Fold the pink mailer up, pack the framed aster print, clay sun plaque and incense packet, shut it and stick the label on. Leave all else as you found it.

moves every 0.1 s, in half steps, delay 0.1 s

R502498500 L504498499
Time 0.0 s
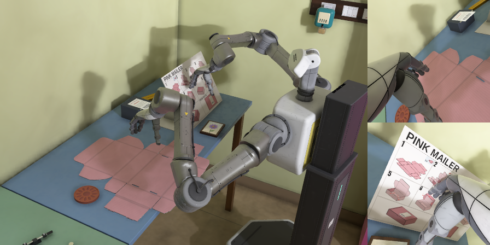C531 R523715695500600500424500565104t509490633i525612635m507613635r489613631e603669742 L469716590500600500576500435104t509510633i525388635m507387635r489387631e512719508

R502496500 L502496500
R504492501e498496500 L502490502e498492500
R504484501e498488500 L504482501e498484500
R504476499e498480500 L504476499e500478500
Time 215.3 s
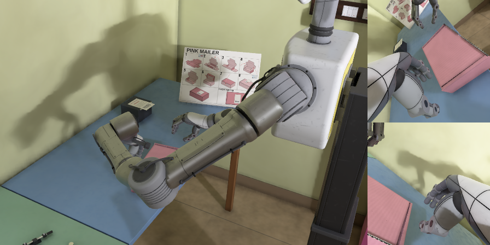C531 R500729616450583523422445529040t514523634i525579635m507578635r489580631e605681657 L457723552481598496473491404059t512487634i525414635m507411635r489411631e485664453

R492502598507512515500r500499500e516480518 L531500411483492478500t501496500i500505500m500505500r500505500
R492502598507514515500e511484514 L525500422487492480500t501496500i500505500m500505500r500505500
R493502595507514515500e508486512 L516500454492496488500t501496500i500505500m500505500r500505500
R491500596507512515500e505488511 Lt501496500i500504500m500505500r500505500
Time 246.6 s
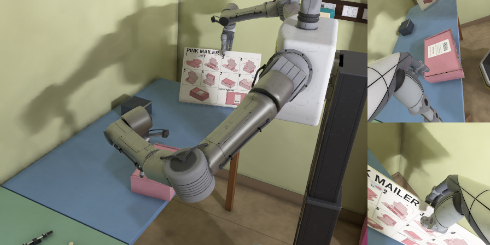C531 R556700779494591460515540590020t516532633i525568635m506569635r489570632e619618716 L470712535502599484509483402104t509510633i525388635m507387635r489387631e507650443

Rt500510498i500496499m500498499r500494500
Rt500499501i500499501m500497500r500497500
Rt500499502i500499502m500496501r500496500
Rt499498502i500499501m500497501r500494500
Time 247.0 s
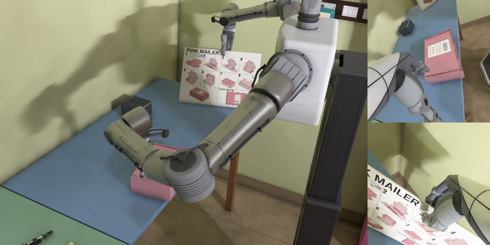C531 R556700778494591460515540590009t517540632i524564634m506567634r489565632e619618716 L470712535502599484509484402104t509510633i525388635m507387635r489387631e507650443

Rt500502501i500495500m500495500
Rt501505500i500494500m500494500
Rt501505500i500495500m500495500r500500499
Rt501505500i500494500m500495500
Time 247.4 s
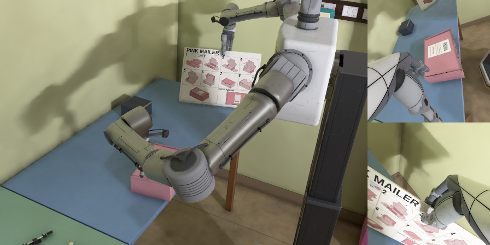C531 R556700779494591460515540590008t516538635i525562635m506562635r489561632e619618716 L470712535502599484509483402104t509510633i525388635m507387635r489387631e507650443

Rt501505500i500495500m500499500
Rt500503499i500497499m500498499
Rt502516494i498491496m500495497r500499500
R500496496t503528487i497484492m499491495r500497499
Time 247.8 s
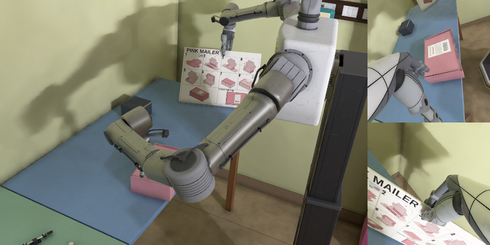C531 R556700779494591460515540590000t517542635i525558636m507559636r489561631e619618716 L470712535502599484509484402104t509510633i525388635m507387635r489387631e507650443

R499490483506500499500t504533483i496481490m499489494r500496499
R496482469514500498500t504532483r500496499
R497476460516500497500t504532484i494480491m499488495
R496476458515500500500t504531484
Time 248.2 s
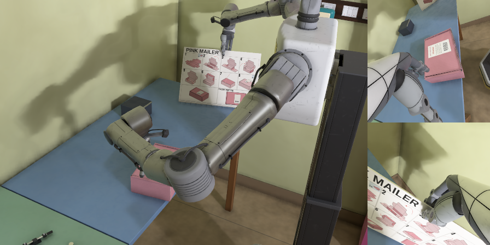C531 R555698776495593465516535592000t518545634i525557635m506558635r489560631e622615715 L470712535502599484509483402104t509510633i525388635m507387635r489387631e507650443

R494478459515500500500t504531484i495480490m500488494r500496498
R495480460514500498500t504532483
R494480463512500497500t504532483m500489494r500497499
R496476467510502498500t504532483
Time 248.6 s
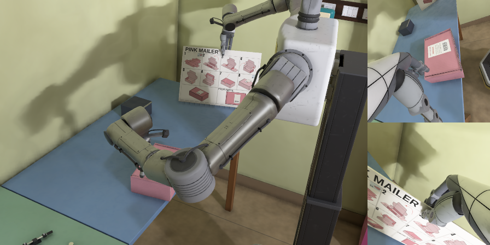C531 R554695768496597477516524596000t518544634i524557635m507557635r489558630e627608714 L470712535502599484509484402104t509510633i525388635m507387635r489387631e507650443

R499468478506500499500t503531484i497479490
R502462490t503531484
R503472497t503531484
Rt503531484
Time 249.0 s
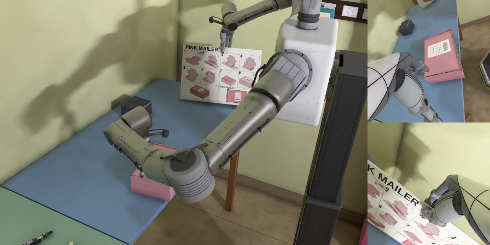C531 R553689764497598482516518597000t518545634i526558636m507557635r489557630e629603713 L470712535502599484509483402104t509510633i525388635m507387635r489387631e507650443

Rt503532484
Rt503532484
Rt503532484
Rt503532484
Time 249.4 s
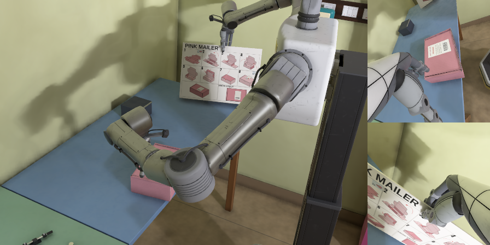C531 R553688764497598482516519597000t518544634i526557636m507557635r489558631e629602713 L470712535502599484509483402104t509510633i525388635m507387635r489387631e507650443

R501496497t503532484
Rt503532484
Rt503532484
Rt503532484
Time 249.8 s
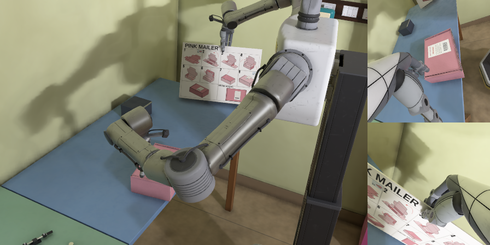C531 R553688764497598482516519597000t518544634i526557636m507557635r489558630e629602713 L470712535502599484509484402104t509510633i525388635m507387635r489387631e507650443

Rt503532484
Rt503532484
R499494494500494500500t503532484
R496494486500482500500t503532484
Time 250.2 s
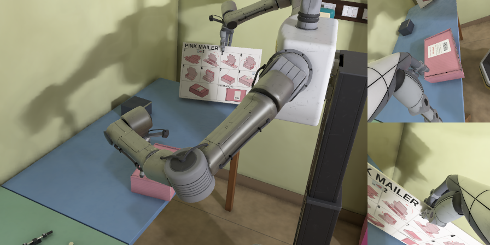C531 R553688764497598482516519597000t518544634i526557636m507557635r489558630e629602713 L470712535502599484509483402104t509510633i525388635m507387635r489387631e507650443

R494494478500474500500t503532484m499490495
R494492477501470502500t503532484
R494492477501470502500t503532484
R494492478500470500500t503532484
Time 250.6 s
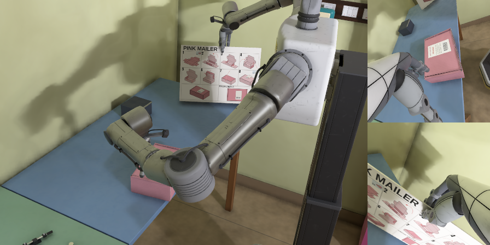C531 R552688761500598481502519598000t518544634i526557636m507557635r489558630e630600712 L470712535502599484509483402104t509510633i525388635m507387635r489387631e507650443

R492494477500470500500t503532484i494479489r500497499
R489494476498470501500t503531484
R489492476498472501500t503532484
R488492475501472502500t503532484
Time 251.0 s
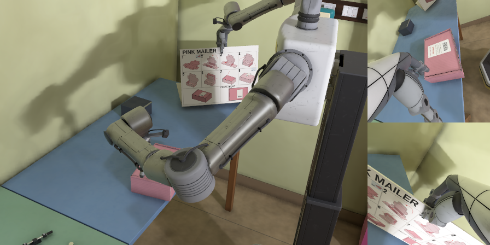C531 R550687756505598482477519595000t517544634i527557635m506557635r489558631e631597711 L470712535502599484509483402104t509510633i525388635m507387635r489387631e507650443

R486494469501470502500t503532484
R485494467500470500500t503532484
R482494466500472500500t503532484
R477494464498472501500t503532484
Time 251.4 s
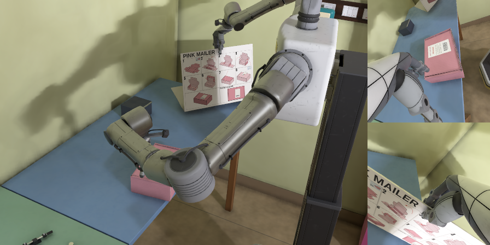C531 R547687752508598483459518589000t517544634i527557635m506557635r489558631e632595711 L470712535502599484509483402104t509510633i525388635m507387635r489387631e507650443

R475494461498470501500t503532484
R472496458500470500500t503532484
R468496455500470500500t503532484
R466496454498472501500t503532484i494479489r500496498
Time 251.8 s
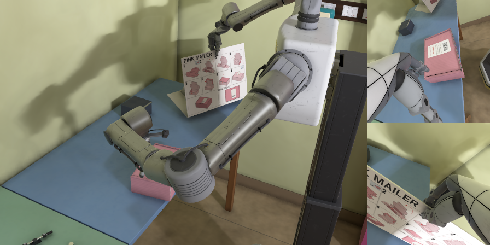C531 R541687743512598486438519576000t517544634i527556635m506557635r489558631e631596711 L470712535502599484509483402104t509510633i525388635m507387635r489387631e507650443

R464496455499472503500t503532484
R457498454501470502500t503532484
R451500456500474500500t503532484r500498499
R448502460498478501500t503532484i497478489e464542512
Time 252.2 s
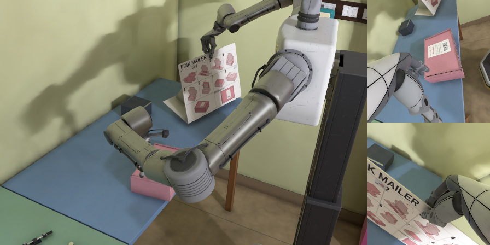C531 R532687734515598489422518560000t518544634i523558635m506557635r488556630e629601713 L470712535502599484509484402104t509510633i525388635m507387635r489387631e507650443

R451504465498480501500t503532484
R455502470500484500500t503532484
R462500476501488502500t503532484
R469500481501492502500t503532484
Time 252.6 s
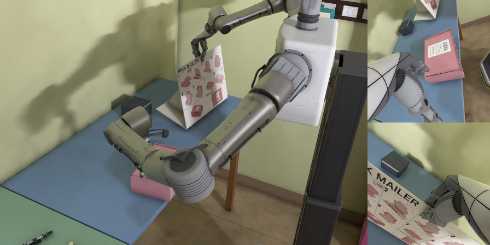C531 R521688726517598491414519548000t517544634i525557635m506557635r488557630e622610715 L470712535502599484509483402104t509510633i525388635m507387635r489387631e507650443

R480506485500494500500t503532484
R491514491t502532484
R497516499t502532484
R496516502499500498500t502532484
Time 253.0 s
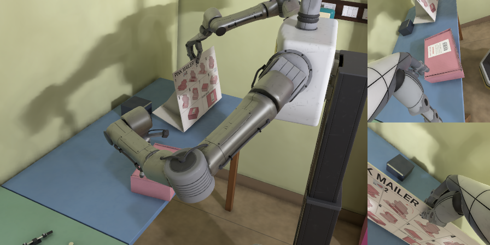C531 R516691724517598492412519544000t517544634i525557635m506557635r488557630e618615716 L470712535502599484509484402104t509510633i525388635m507387635r489387631e507650443

R487514506497500495500t502532484
R478512510496500491500t502532484
R475510512495500489500t502532484
R475512512495500489500t502531484
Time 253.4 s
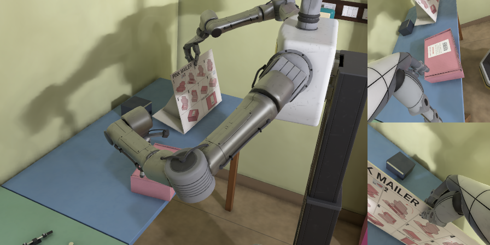C531 R513694725521597489413523543000t518544634i525557635m506557635r488557630e613620716 L470712535502599484509484402104t509510633i525388635m507387635r489387631e507650443

R477512508495500489500t502531484
R481512507496500491500t502531484
R484512508497500493500t502531484
R484512508498500490500t502531484
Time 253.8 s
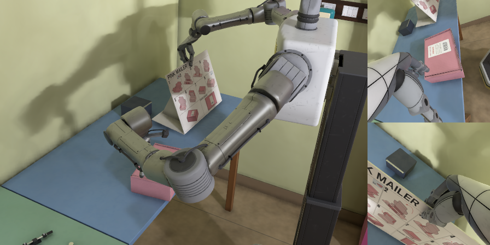C531 R508696728528595485415532542000t518544634i525557635m506557635r488557630e603625716 L470712535502599484509484402104t509510633i525388635m507387635r489387631e507650443

R482512508498500490500t502531484
R482512508496500491500t502531484
R487508506t502531484
R496504500501500497500t501531485
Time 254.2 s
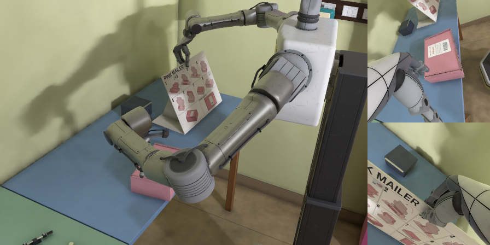C531 R504699730535592482417539541000t518544634i525557635m506557635r488557630e594628715 L470712535502599484509484402104t509510633i525388635m507387635r489387631e507650443

Rt501531485
Rt501531485r501498499
Rt501531484
R501496497t501531484
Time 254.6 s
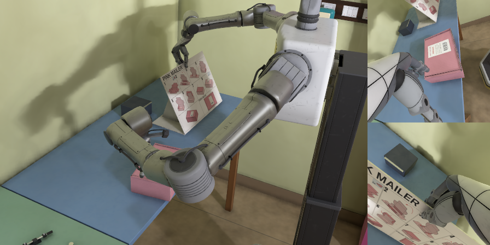C531 R503699730536592482418540541000t517544634i525557635m506557635r489557630e593629714 L470712535502599484509484402104t509510633i525388635m507387635r489387631e507650443

Rt501531484
Rt501531485
R502496499t501531485
R502498499500500500500t501528486i496480490m500491495
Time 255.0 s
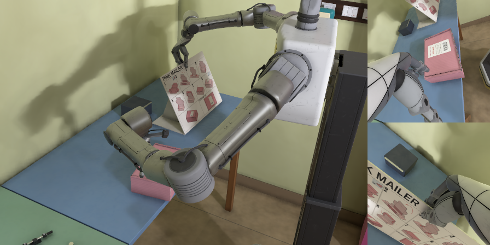C531 R503699730536592482418540541000t518544634i525557635m506557635r489557630e593629714 L470712535502599484509484402104t509510633i525388635m507387635r489387631e507650443

Rt500513495i498491496m500496498r500499500
Rt500499500i501500500m499500500r500501500
Ri501501500m499501500
Rr500501500
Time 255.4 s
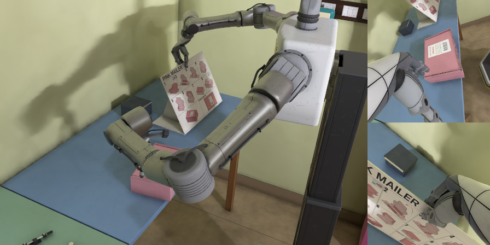C531 R502699731536592482418540541000t517542634i525558636m506558636r489558630e592629714 L470712535502599484509484402104t509510633i525388635m507387635r489387631e507650443

Rt500500499i499501500m500501500r500501500
Rt500499500i499501500m500502500r500502500
Rt499495500i500505500m500507500r500506500
Rt498491500i500510499m500510499r500510501
Rt498489500i500514498m500511499r500512501
Ri499512499m500507500r499509500
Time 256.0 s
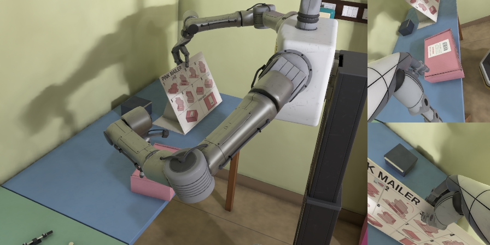C531 R502699731536592482418540541012t516537634i525565636m506565635r489565631e593629714 L470712535502599484509484402104t509510633i525388635m507387635r489387631e507650443

Ri500504500r499504500
Rt500498500i500499501m500502500
R493476503t499495500i500501501m500504500r500504500
R479446512t500498500i500500501m500502500r500501500
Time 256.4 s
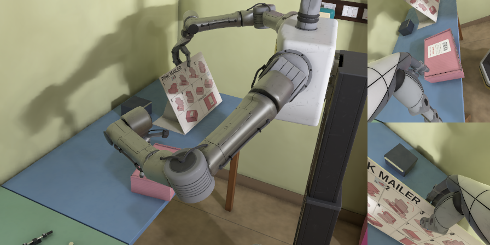C531 R503699731536592482418540541028t515530634i525574635m506573635r488573631e593629714 L470712535502599484509484402104t509510633i525388635m507387635r489387631e507650443

R467428515t499496500i500503500m500504500r500504500
R465424514t499494500i500506500m500506500r500506500
R475422507t498490500i500509500m500509500r500509500
R488424497502498504500t498489500i500510500m500510500r500510500
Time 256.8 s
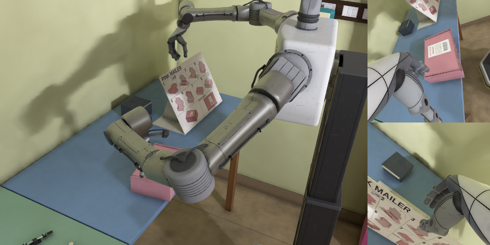C531 R496686734536592482418540541037t514525634i525578635m506578635r488578631e586625714 L470712535502599484509484402104t509510633i525388635m507387635r489387631e507650443

R513438476503496507500t498489500i500510500m500511500r500511500
R543456454502494510500t498489500i500511500m500511500r500511500
R558468440502492510500t498489500i500511500m500511500r500511500
R562474438502492510500t498489500i500511500m500511500r500511500
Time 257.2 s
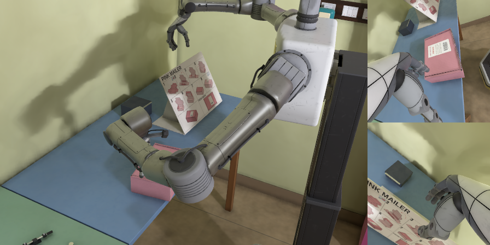C531 R498673729532594485415535539064t512511634i525591636m506592635r488592631e592619715 L470712535502599484508484402104t509510633i525388635m507387635r489387631e507650443

R559484437502492510500t498489500i500510500m500510500r500511500e574460503
R558492436501492511500t498490500i500510500m500510500r500510500
R559498433501492511500t498490499i500509499m500510500r500509500
R561502432501490513500i500507499r500507500
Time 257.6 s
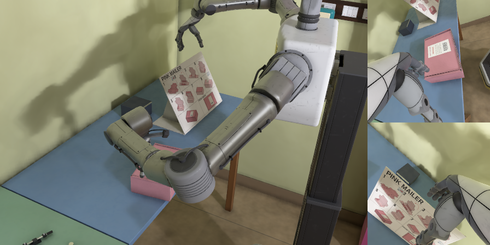C531 R510670716525596490410527535093t510496634i525606636m506605635r488606631e610610716 L470712535502599484509484402104t509510633i525388635m507387635r489387631e507650443

R562506434501490513500m500504500
R562506434501490511500i500501500
R560506435502490510500
R559506433502490510500
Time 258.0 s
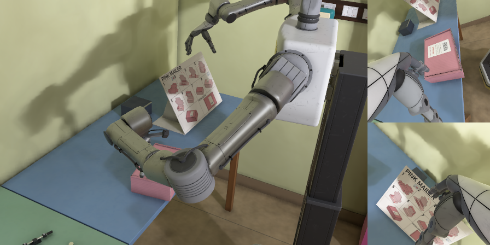C531 R523671703517598494406518528104t509490633i525613635m506612636r488613631e625598713 L470712535502599484509484402104t509510633i525388635m507387635r489387631e507650443

R544504451499494507500
R520502477
hold
hold
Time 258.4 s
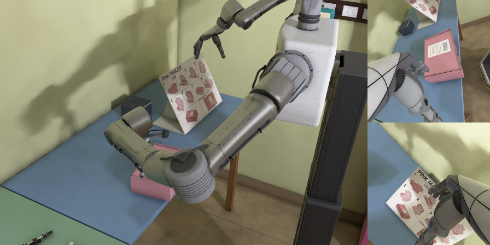C531 R531671693511599496404512524104t509490633i525612635m506612636r488613631e632588709 L470712534502599484509484402104t509510633i525388635m507387635r489387631e507650443

hold
hold
hold
hold
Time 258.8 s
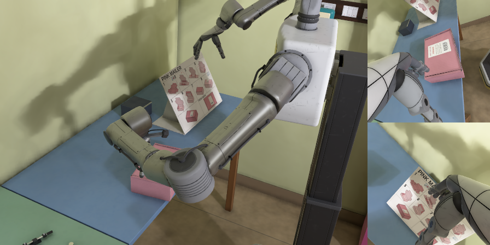C531 R531672693512599495404513524104t509490633i525612635m506612636r488613631e632589709 L470712535502599484509484402104t509510633i525388635m507387635r489387631e507650443

hold
hold
hold
R501500502
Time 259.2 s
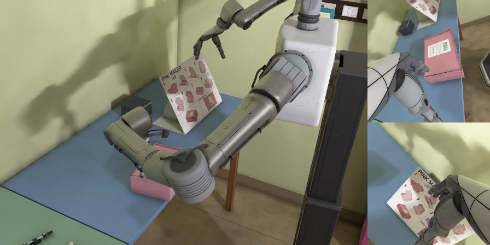C531 R531672693512599495404513524104t509490633i525612635m506612636r488613631e632589709 L470712535502599484509484402104t509510633i525388635m507387635r489387631e507650443

hold
hold
hold
hold
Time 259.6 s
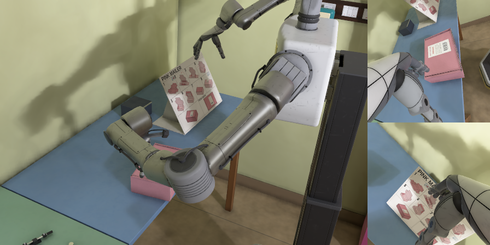C531 R531672693512599495404513524104t509490633i525612635m506612636r488613631e632589709 L470712535502599484509484402104t509510633i525388635m507387635r489387631e507650443

hold
hold
hold
hold
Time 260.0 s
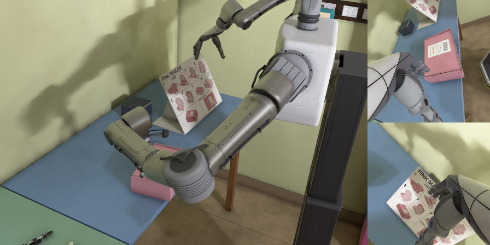C531 R531672693512599495404513524104t509490633i525612635m506612636r488613631e632589709 L470712535502599484509484402104t509510633i525388635m507387635r489387631e507650443

hold
hold
hold
hold
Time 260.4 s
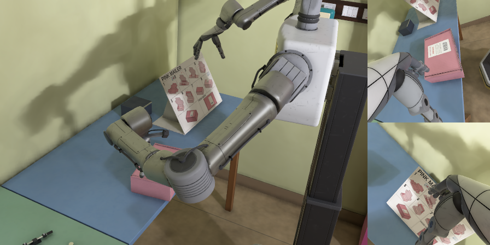C531 R531672693512599495404513524104t509490633i525612635m506612636r488613631e632589709 L470712535502599484509484402104t509510633i525388635m507387635r489387631e507650443

done
